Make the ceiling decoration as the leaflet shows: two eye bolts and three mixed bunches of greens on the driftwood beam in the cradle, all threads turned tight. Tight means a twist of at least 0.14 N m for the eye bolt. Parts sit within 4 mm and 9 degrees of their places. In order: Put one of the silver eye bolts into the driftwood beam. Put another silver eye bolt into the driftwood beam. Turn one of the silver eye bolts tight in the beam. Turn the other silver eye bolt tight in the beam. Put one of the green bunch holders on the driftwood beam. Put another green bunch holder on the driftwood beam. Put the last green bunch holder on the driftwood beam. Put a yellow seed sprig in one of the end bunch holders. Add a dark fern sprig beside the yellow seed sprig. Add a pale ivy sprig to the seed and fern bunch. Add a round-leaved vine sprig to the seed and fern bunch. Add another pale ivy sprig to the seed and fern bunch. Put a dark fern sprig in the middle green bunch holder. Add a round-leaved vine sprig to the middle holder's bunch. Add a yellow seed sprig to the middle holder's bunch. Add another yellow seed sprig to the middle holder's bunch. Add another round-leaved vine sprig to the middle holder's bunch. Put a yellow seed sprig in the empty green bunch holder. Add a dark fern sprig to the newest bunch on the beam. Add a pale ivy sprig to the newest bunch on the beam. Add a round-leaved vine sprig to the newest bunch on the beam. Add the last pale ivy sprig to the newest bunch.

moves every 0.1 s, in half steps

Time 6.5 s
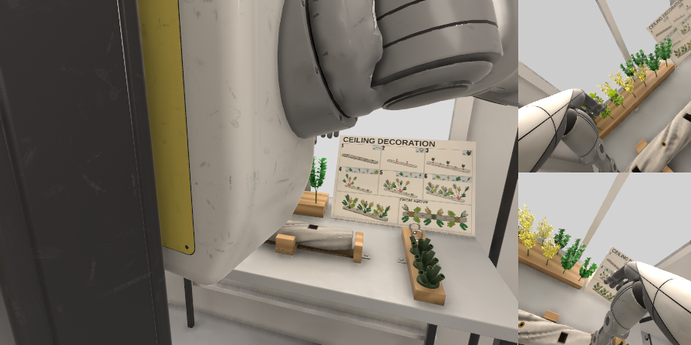C515 R540530448500600500550500586104t509490633i525612635m507613635r489613631e603492383 L429530486500600500450500414104t509510633i525388635m507387635r489387631e342491415

R501498497 L501498496
R501494496 L501494496
R501484496e498486501 L501482497e501480504
R501468496e498470501 L501466497e501464502
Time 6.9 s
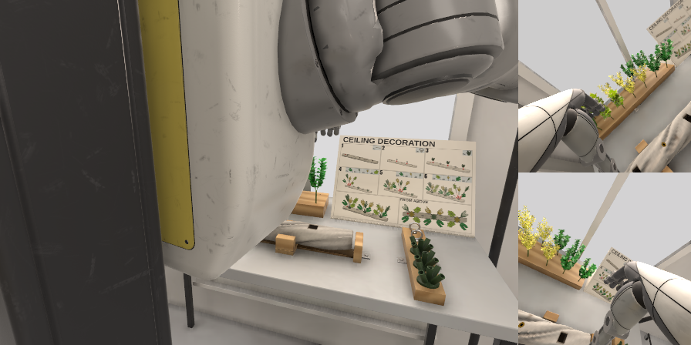C515 R540527448500600500550500586104t509490633i525612635m507613635r489613631e603491383 L429527486500600500450500414104t509510633i525388635m507387635r489387631e342490416

R501454497e498458501 L501452496e501452502
R501446496e499452503 L500444494e501450504
R501446497e499452503 L501444496e501450504
R501458497e498462501 L499458498e501458504
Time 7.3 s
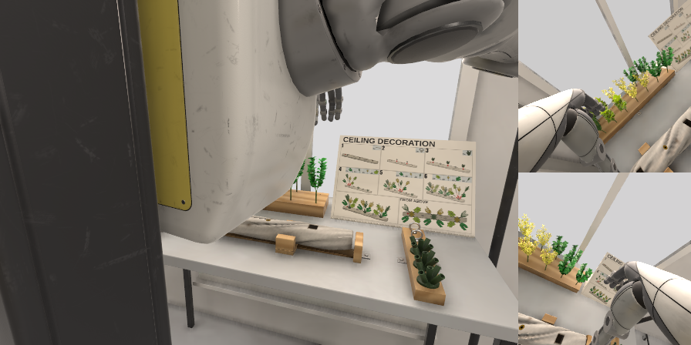C515 R540518448500600500550500586104t509490633i525612635m507613635r489613631e603481383 L429518486500600500450500414104t509510633i525388635m507387635r489387631e342481416

R501460497e498464501 L501462497e501458504
R499454498e498456501 L501454497e501450504
R501452496e498454501 L501450496e501448502
R501450496e500454500 L501450496e501448502
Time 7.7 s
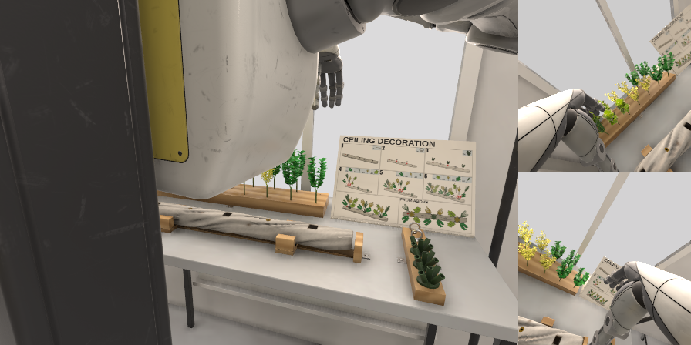C515 R540508448500600500550500586104t509490633i525612635m507613635r489613631e603472383 L429508486500600500450500414104t509510633i525388635m507387635r489387631e342471416

R501452496e500456500 L501452496e501450504
R501460497e498460501 L501458497e501450502
R501474497e500472500 L501472497e501460502
hold
